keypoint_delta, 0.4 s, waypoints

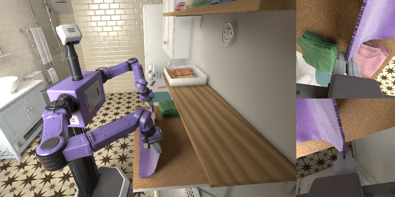R 33 575 540, 34 94 2, 94 -34 5, 3. L 7 575 968, 32 92 23, -94 34 -7, 7. Base. Camera 1647, -2 47 88, 100 3 0

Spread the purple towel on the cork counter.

R521527501518493501509494500 L521528501518493502509494501 B500500500
